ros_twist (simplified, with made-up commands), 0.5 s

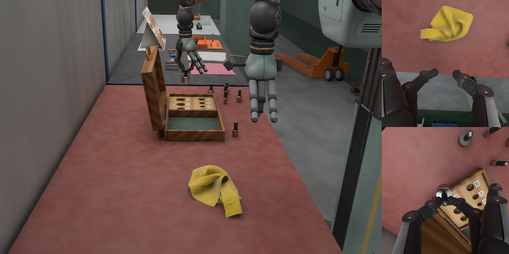R 621 -369 150, -4 2 -100, -87 50 5, 8, tips 0 -14 144, 23 88 141, 0 11 146, -23 89 140. L 449 419 258, 0 0 -100, 0 -100 0, 28, tips 0 24 145, 23 -101 131, 0 -22 147, -23 -101 131. Base. Camera 653 1370 611, -3 -92 -40, -100 2 2

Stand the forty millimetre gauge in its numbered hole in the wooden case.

right_twist: {linear: {x: 0.047, y: 0.142, z: -0.069}, angular: {x: 0.00, y: 0.00, z: 0.00}}
right_gripper: {position: 0.000}
right_thumb: {thumb_x: 0.000, thumb_y: 0.000, thumb_z: 0.000}
right_index: {index_x: 0.000, index_y: 0.000, index_z: 0.000}
right_middle: {middle_x: 0.000, middle_y: 0.000, middle_z: 0.000}
right_ring: {ring_x: 0.000, ring_y: 0.000, ring_z: 0.000}
left_twist: {linear: {x: 0.000, y: 0.003, z: -0.001}, angular: {x: 0.00, y: 0.00, z: 0.00}}
left_gripper: {position: 0.028}
left_thumb: {thumb_x: 0.000, thumb_y: 0.000, thumb_z: 0.000}
left_index: {index_x: 0.000, index_y: 0.000, index_z: 0.000}
left_middle: {middle_x: 0.000, middle_y: 0.000, middle_z: 0.000}
left_ring: {ring_x: 0.000, ring_y: 0.000, ring_z: 0.000}
cmd_vel: {linear: {x: 0.000, y: 0.000}, angular: {z: 0.000}}
